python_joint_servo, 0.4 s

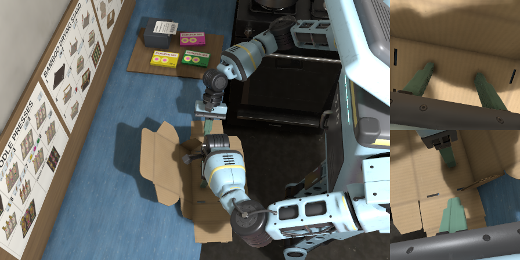R joints 60 38 -74 86 89 -54 -66, 466 -117 860, 5 58 -81, 98 14 16, 0. L joints 68 12 -91 79 52 -76 81, 457 28 816, 19 3 -98, 14 -99 0, 72. Torso joints 519. Base. Camera 372 657 2048, 10 -55 -83, -99 -16 -1
right.servo_j([1.039, 0.666, -1.296, 1.497, 1.550, -0.936, -1.149])
right.gripper.move(0.000)
left.servo_j([1.182, 0.213, -1.593, 1.376, 0.908, -1.320, 1.410])
left.gripper.move(0.072)
torso.move(0.519)
base.move(0.000, 0.000, 0.000)

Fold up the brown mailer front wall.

right.servo_j([0.959, 0.821, -1.421, 1.982, 0.802, -0.851, -0.517])
left.servo_j([1.167, 0.214, -1.601, 1.358, 0.907, -1.305, 1.401])
